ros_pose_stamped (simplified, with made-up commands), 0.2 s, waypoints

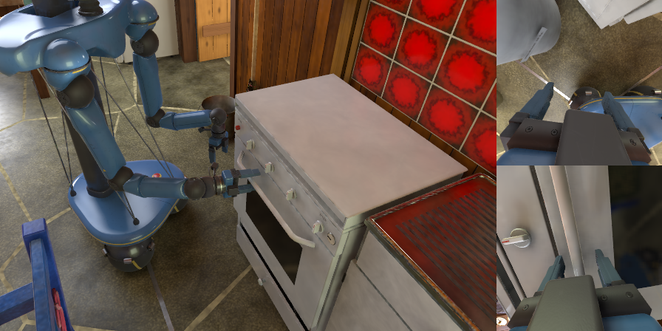R 671 -101 653, 81 59 -5, -4 -4 -100, 60. L 393 232 434, 0 0 -100, -21 -98 0, 94. Camera 923 -1061 1564, -21 73 -65, 95 31 4
right_pose: {position: {x: 0.6713, y: -0.1011, z: 0.6529}, orientation: {x: -0.648, y: 0.326, z: -0.315, w: 0.612}}
right_gripper: {position: 0.0600}
left_pose: {position: {x: 0.3933, y: 0.2316, z: 0.4342}, orientation: {x: -0.994, y: 0.106, z: 0.000, w: 0.001}}
left_gripper: {position: 0.0940}

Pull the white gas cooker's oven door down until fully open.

right_pose: {position: {x: 0.6716, y: -0.1011, z: 0.6534}, orientation: {x: -0.647, y: 0.326, z: -0.315, w: 0.613}}
left_pose: {position: {x: 0.3933, y: 0.2316, z: 0.4139}, orientation: {x: -0.994, y: 0.106, z: 0.000, w: 0.001}}
